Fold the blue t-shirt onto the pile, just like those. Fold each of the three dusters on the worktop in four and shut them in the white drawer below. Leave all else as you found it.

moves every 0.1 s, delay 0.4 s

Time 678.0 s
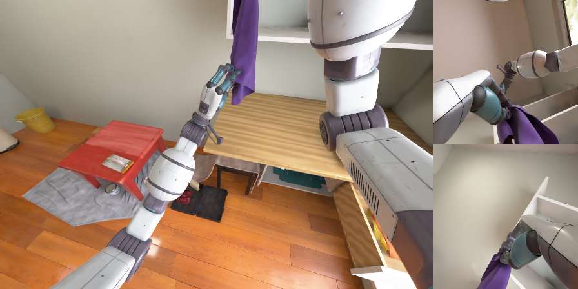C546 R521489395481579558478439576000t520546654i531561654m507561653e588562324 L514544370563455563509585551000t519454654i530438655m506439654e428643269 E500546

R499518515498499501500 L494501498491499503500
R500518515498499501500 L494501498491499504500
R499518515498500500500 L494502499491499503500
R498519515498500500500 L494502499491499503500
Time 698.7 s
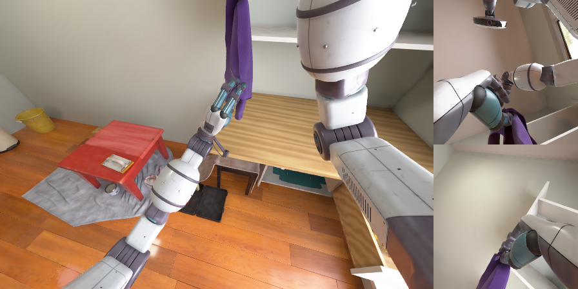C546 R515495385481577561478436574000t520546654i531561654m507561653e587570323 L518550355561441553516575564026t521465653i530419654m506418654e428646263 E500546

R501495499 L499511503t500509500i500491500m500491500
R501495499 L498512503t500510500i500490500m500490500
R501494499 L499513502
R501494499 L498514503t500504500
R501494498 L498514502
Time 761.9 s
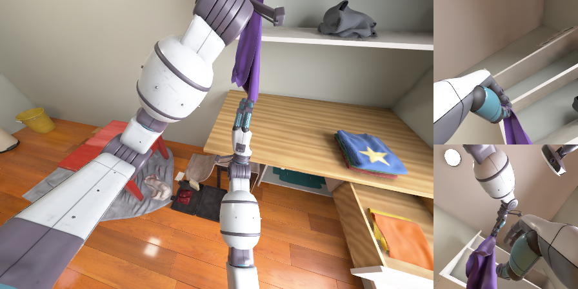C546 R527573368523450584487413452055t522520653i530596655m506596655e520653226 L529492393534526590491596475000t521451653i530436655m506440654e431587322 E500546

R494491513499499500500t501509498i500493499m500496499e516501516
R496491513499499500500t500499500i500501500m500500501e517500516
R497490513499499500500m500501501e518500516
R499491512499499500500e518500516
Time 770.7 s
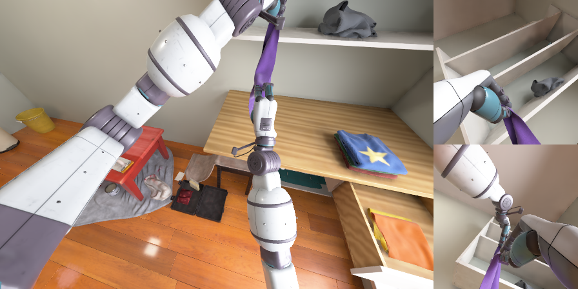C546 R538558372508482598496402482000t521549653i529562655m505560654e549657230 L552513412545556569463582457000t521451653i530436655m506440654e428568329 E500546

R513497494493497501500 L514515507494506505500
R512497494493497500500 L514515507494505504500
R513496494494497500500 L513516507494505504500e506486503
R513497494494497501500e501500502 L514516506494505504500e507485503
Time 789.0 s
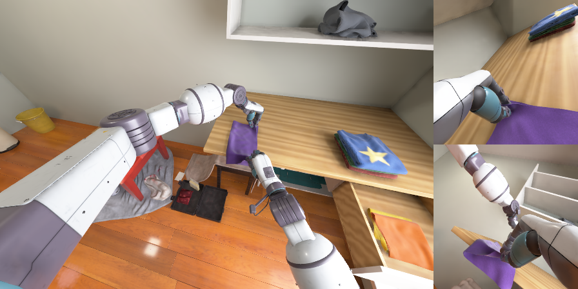C546 R539630352485561577488421560000t521549653i529562655m505560654e595648193 L553630415509599505412511454000t521451653i530436655m506439654e439569330 E500546

Rt504529488i500481492m502492495 Lt504472488i498521491m501508495
Rt502514494i500494497m501503498 Lt503486494i499507497m500497498
R500501500t501490500i501514501m501520501 Lt501509499i499488499m500484500
Rt501481501i501525501m500526502 Lt500522501i499478500m500479501
Rt502475500i501526499m500519500 Lt501525501i499479500m501484500
Rt500483500m500513499 Lt500515501i500486500m500487500
Rt500493499m500506499
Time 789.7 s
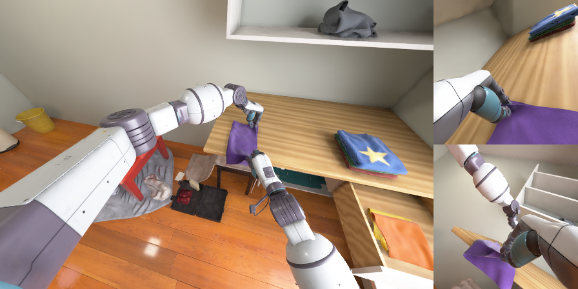C546 R539630352485562577488421560000t521549653i529562655m505562654e595648193 L553630415509599505412511454000t521450653i532436655m505438654e439569330 E500546

Rt500499500 Lt501500500
Lt500499500
hold
hold
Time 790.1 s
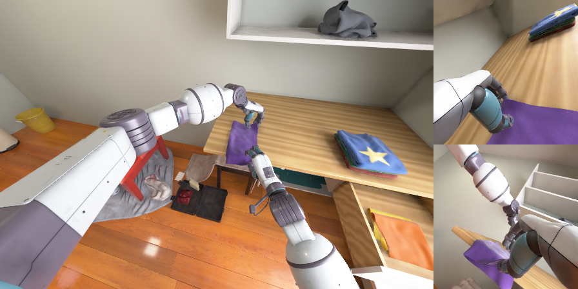C546 R539630352485562577488421560042t521526653i530589655m506587654e594648193 L553630415509599505412511454037t521472653i530413655m506416654e439569330 E500546

hold
hold
R500501500
L501500500
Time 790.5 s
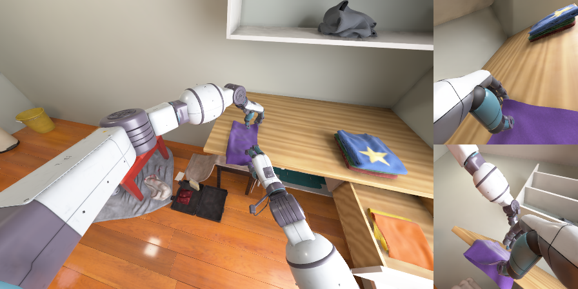C546 R539630352485562577488421560046t522525653i530591655m505591654e594648193 L553630415509599505412511454041t521472653i530411655m505412654e439569330 E500546

R500501497 L502500501
R500500495501501501500 L503500502499500501500
R500501493 L504500502
R500503492501501501500 L505500502
R500504491501501500500 L505501502
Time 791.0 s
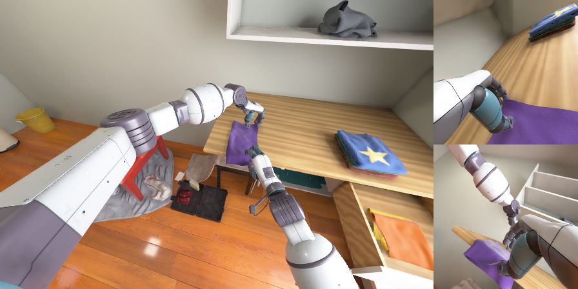C546 R539631352485562577488421560046t522525653i530591655m505591654e594648192 L553630415509599505412511454041t521472653i530411655m505412654e439569330 E500546

R500505491502501501500 L506501502
R500505491502501501500 L505500503
R500504490502501501500 L505500503500500501500
R499504490502501501500 L506500503499500501500
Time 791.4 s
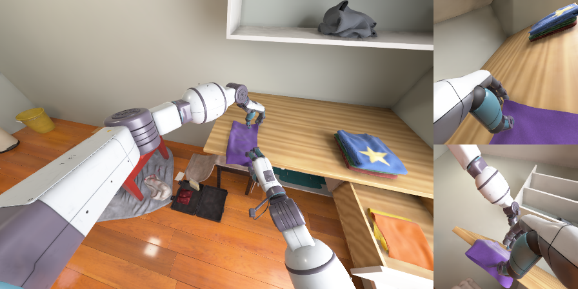C546 R538631349485560578490420559046t522525653i530591655m505591654e591649188 L554630416508600504412509454041t521472653i530411655m505412654e442569330 E500546

R499504490502501501500 L507501503
R500505490501501501500 L506501503e510496501
R500505490501501501500 L506501503500500501500
R500505491502501501500 L506500503
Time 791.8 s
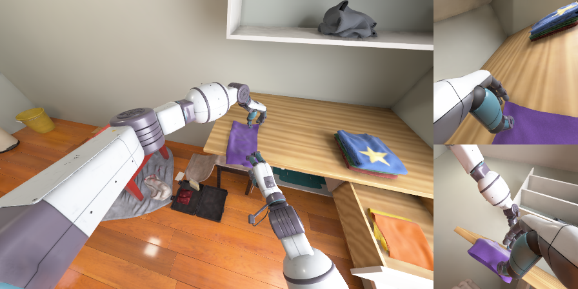C546 R538633345486558580492418557046t522525653i530591655m505591654e586649182 L557630417508600504411509454041t521472653i530411655m505412654e445568330 E500546

R500504491502501501500 L505501502
R500503492 L504500503
R500503492501501500500 L505500503
R500503493 L505501502499500501500
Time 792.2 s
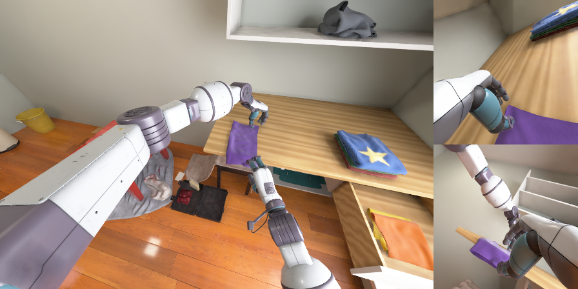C546 R538635341486556582494417556046t522525653i530591655m505591654e580648175 L559631419507600503411508454041t521472653i530411655m505412654e450567330 E500546

R500503494501501501500 L503501501
hold
hold
hold
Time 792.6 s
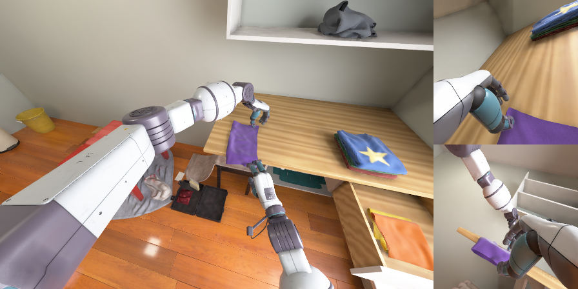C546 R538636337486554583495416554046t522525653i530591655m505591654e575648169 L561631420507600503411507454041t521472653i530411655m505412654e454567330 E500546

hold
hold
Re494502499
hold
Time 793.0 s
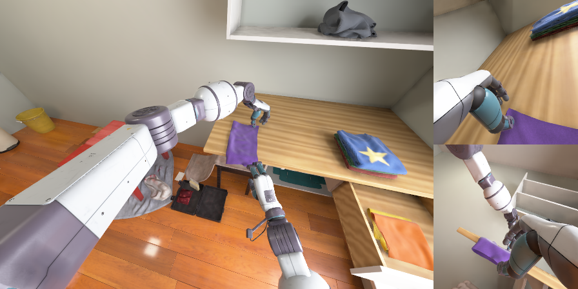C546 R538637336487553583496416553046t522525653i530591655m505591654e572647167 L562631420506600502411506454041t521472653i530411655m505412654e456567330 E500546

Re487502498
L500499501
Re485501498
hold
Re485501498
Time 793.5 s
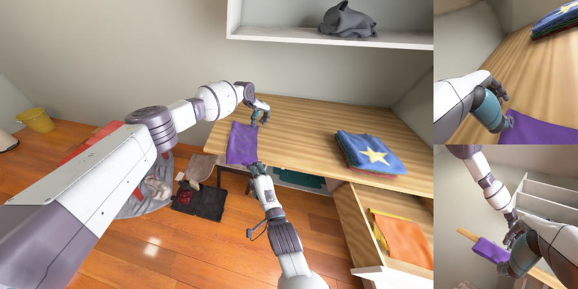C546 R538636336486553583496416553046t522525653i530591655m505591654e571647167 L562631420506600502411506454041t521472653i530411655m505412654e455567330 E500546

hold
R500500500e485501498
Re484501498
R500500500500501500500m500501500
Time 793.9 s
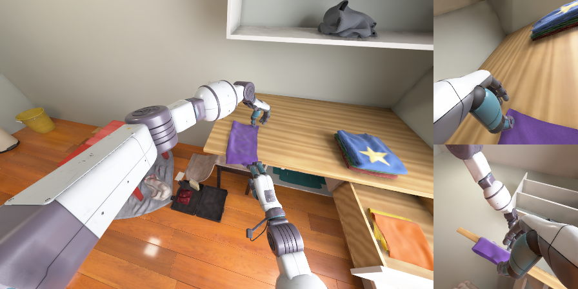C546 R538636336486553583496416553046t522525653i530591655m505591654e566648166 L562631420506600502411506454041t521472653i530411655m505412654e456567330 E500546

Rt500496500i500504500m500504500e491500499 L499496500500500499500t500504500i500497500m500496500
R500501499501500500500t500493500i500508500m500508500 L499490500501499498500t500507500i500493500m500493500
R500501499502500501500t500490500i500510500m500510500 L497485500t500510500i500490500m500490500
R500501498t500489500i500510500m500510500 L496484499500499498500t500511500i500489500m500489500
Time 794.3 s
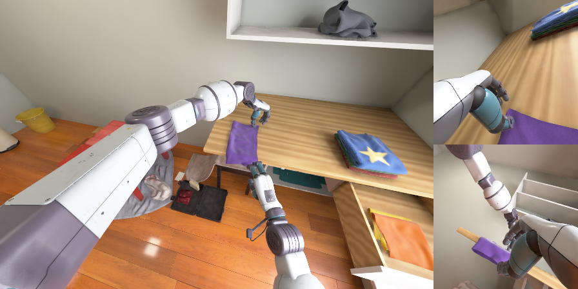C546 R538636336486553583496416553046t522525653i530591655m505591654e560648166 L562631420506600502411506454041t521472653i530411655m505412654e456567330 E500546

R501501498502500500500t500489500i500510500m500510500 L495483499500499498500t500511500i500489500m500489500
R501501498502500500500t500490500i500509500m500509500 L494484498500499497500t500511500i500490500m500489500
Rt500494500 L493484498500499497500t500509500i500492500m500492500
R500501499502500501500 L492485498500499497500e483493501
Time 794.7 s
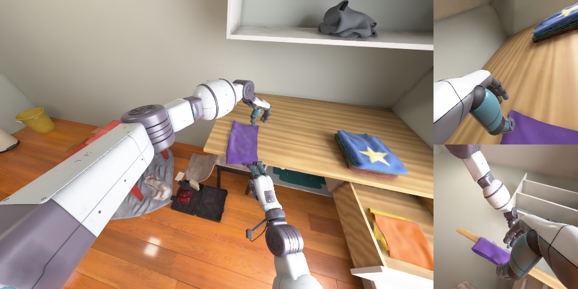C546 R538637336486552584496415552060t521518653i530598655m505599654e559648165 L561627420507600503412508453054t521479653i530405655m505405654e453566330 E500546

R500501499502500501500 L491485497501499497500
R500502498502500501500 L489487497501498496500
R500502498503501501500 L487490495502497495500
R500502498504501500500 L483490494503496493500
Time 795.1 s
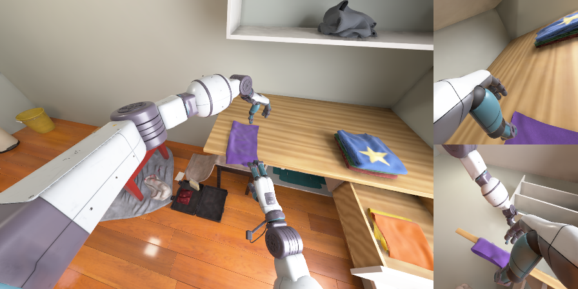C546 R538637335486550585497414550083t521506653i530610655m505610654e561647164 L559620419511599504413511452081t521492654i530391655m505391654e447564331 E500546

R501502499504501500500 L478491490504496491500
R501502499504500500500 L473491488504495491500
R501503498504501501500 L469493485504495491500e448508487
R502503498505501501500e512499500 L467492483504495490500e447508483
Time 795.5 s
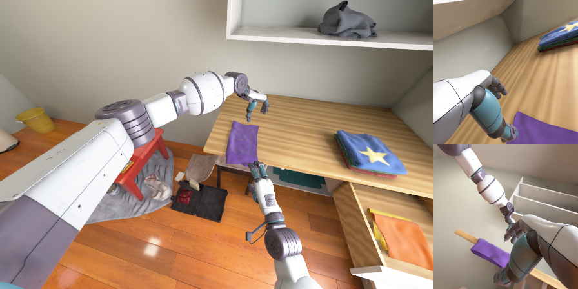C546 R538638335486547587498412547085t521505653i530610655m505611654e563647163 L555615418516598506415517450085t521495653i530389655m505390654e437563331 E500546

R502503498505501501500 L464493480504495490500
R502503499505501500500 L462492478505495490500
R502505498504501500500 L462496476505495490500
R502503498505501500500 L461496474504495490500
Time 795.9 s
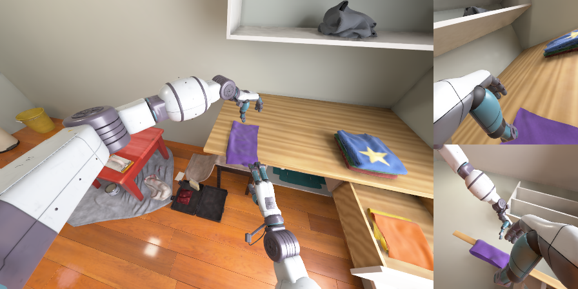C546 R539638334486542590499409542085t521505653i530610655m505611654e567646163 L545611413527595514422531446085t521495653i530389655m505390654e417566327 E500546

R501503499505501501500 L463497473504495490500
R501504499505501501500 L466497473505495490500
R501504499505501501500 L471500473505495490500
R502504499505501500500 L475501473505494489500
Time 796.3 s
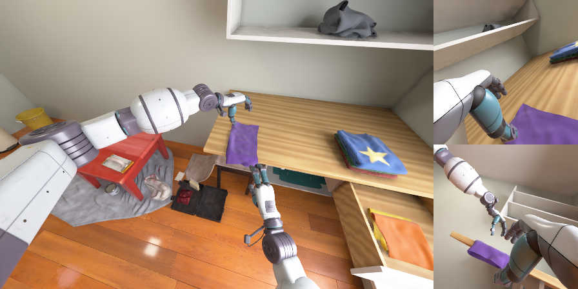C546 R540639334487535593500407536085t521505653i530610655m505611654e572645163 L530607405539589523431545443085t521495653i530389655m505390654e395573317 E500546

R502503500505501500500 L481504472507495489500
R501504500506500500500 L485506473509495490500e491548454
R500503500505500500500 L490505481507497494500
L496503492504499497500
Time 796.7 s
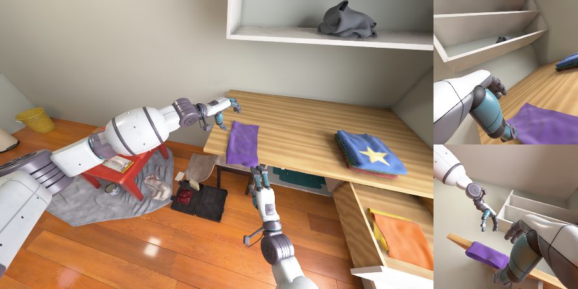C546 R540640333488528595502404529085t521505653i530610655m505611654e575645164 L517605394550581532443558442085t521495653i530389655m505390654e379586301 E500546

hold
L501502501
hold
R500500500
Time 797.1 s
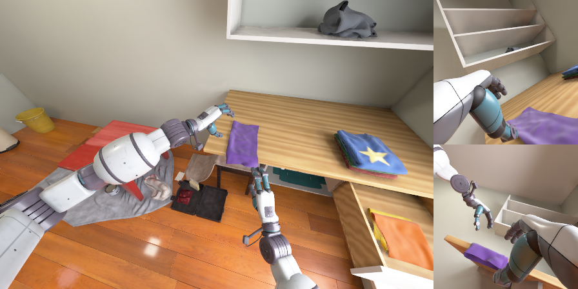C546 R541641333488521597502402521085t521505653i530610655m505611654e579646166 L510606383557570543455571445085t521495653i530389655m505390654e374603284 E500546

R500501500 L499502496501499499500
R500502500503500499500 L495506486504498497500e501523477
R501503499505500499500 L491510476507497494500e503539458
R501504499506500499500 L489512473509496492500e508548446
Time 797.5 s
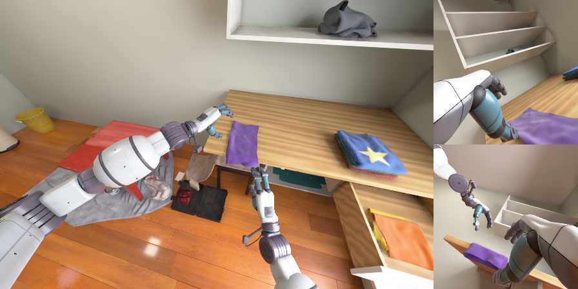C546 R541641333488521597502402521085t521505653i530610655m505611654e578646166 L510606383558569544456572446085t521495653i530389655m505390654e374605283 E500546

R500504500506500500500 L489515472510496492500e515551441
R500504501507500500500 L490518473511496492500
R501504501507500499500 L490520472512496492500
R501504501507500499500 L490522473512496492500
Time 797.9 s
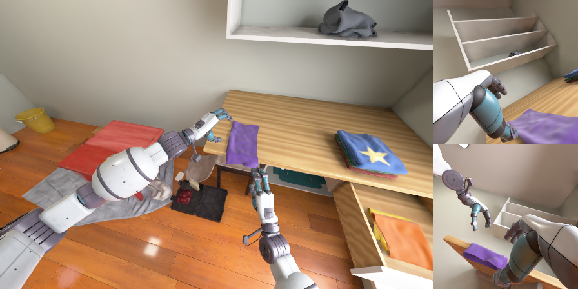C546 R541642333489516598501401517085t521505653i530610655m505611654e580646167 L508608376561562550461578450085t521495653i530389655m505389654e374613274 E500546

R501504501507500499500 L491523474512496491500
R500505501507500499500 L493523476512496491500
R500504501507500499500 L494524479512496491500
R500503502507500499500 L495523483511496492500
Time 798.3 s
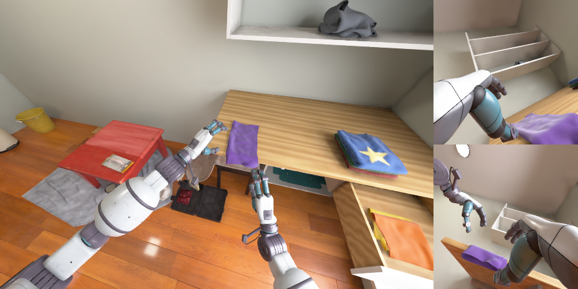C546 R541643333489507599500400507085t521505653i530610655m505611654e582646171 L504614365564546561473588461085t521495653i530389655m505389654e381632249 E500546

R501503502507500499500 L497522488511496492500
R501503502507500499500 L499519491512497493500
R500503502506500499500 L501519493512498494500
R499503503506500498500e504502514 L502519494512498495500
